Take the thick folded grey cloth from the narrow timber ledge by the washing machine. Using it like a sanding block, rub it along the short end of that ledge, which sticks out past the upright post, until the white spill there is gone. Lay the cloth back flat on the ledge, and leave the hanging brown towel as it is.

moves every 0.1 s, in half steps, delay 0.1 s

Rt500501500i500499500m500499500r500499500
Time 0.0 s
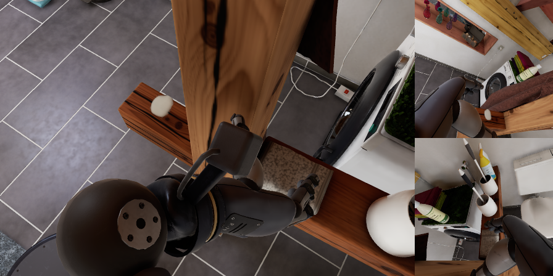C566 R521591282529552580576539447096t515488623i521606624m504606625r487607622l472604602e496570180 L412597359580538454461474412096t515512623i521394624m504394625r487393622l472396602e310631344

R500502500500498500500t500505501i500495501m500495500r500495500l500497502
R499506501500494500500t500504501i500494501 L500500500
R499516501497486500500t500507501i500493501m500495500r500495500l500497502
R499524501496476502500m500495500r500495500l500496502
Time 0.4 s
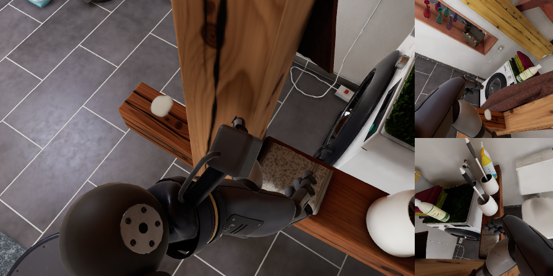C566 R521592283526552581578539450094t515492624i521600625m504602625r488602622l472602604e496571179 L412597359580538454461474412096t515512623i521394624m504394625r487393622l472396602e310631343

R499532501496470502500t500503500i500499500m500499500l500496502
R497536503494466500500t500508501i500496500m500498500r500497500
R496540504494464500500t500501500i500501500
R496538507494464500500t500508501i500497501m500497500
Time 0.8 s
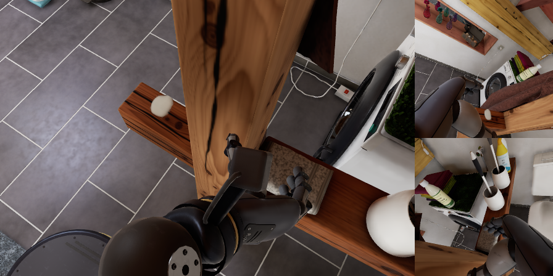C566 R519600283504556583588537470082t515500625i521595626m504598625r488597622l472598606e503598179 L412597358580538454461474412096t515512623i521394624m504394625r487393622l472396602e310631344

R497540509493464502500t500497500i500501500 L499500501
R499540507493466502500
R499540504493466502500
R502538504493464499500
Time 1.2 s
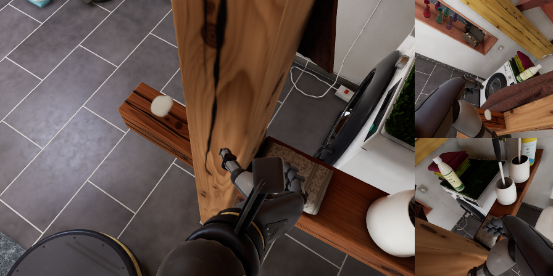C566 R518608285484559579592538490083t515498625i521596626m504596625r488597622l472597606e504619186 L412597359580538454461474412096t515512623i521394624m504394625r487393622l472396602e310631344

R506536505492464500500
R512534508492466500500
R520524508490466499500
R527514506489464498500
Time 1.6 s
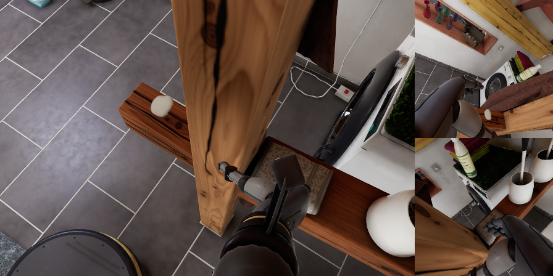C566 R519616286464564568592538512084t515497625i521596626m504596625r488597622l472597606e502626187 L412597359580538454461474412096t515512623i521394624m504394625r487393622l472396602e309631343

R533506506489464498500
R538506509489466498500e516460518
R541512511489468495500 L500500500
R540522516488468492500
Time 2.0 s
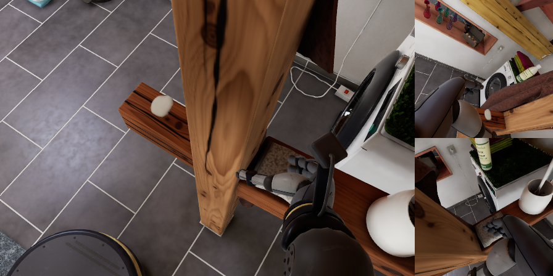C566 R528619287448571548585539535084t515497625i521596626m504596625r488597622l472597606e506617191 L412597359580538454461474412096t515512623i521394624m504394625r487393622l472396602e309631343

R535534522488466492500
R530544523488466489500
R528552526491468486500
R528556529492470485500
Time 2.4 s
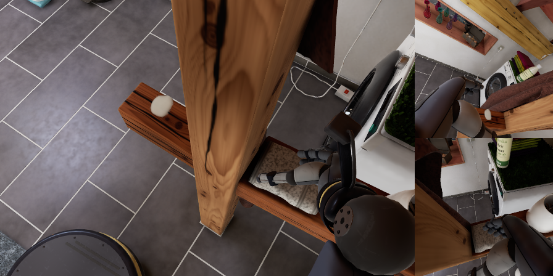C566 R534627290444577530578537550084t515497625i521596626m504596625r488597622l472597606e507620201 L412597359580538454461474412096t515512623i521394624m504394625r487393622l472396602e310631344

R526558530494470480500
R527560533496470477500
R525558535501472479500
R521550533504476481500
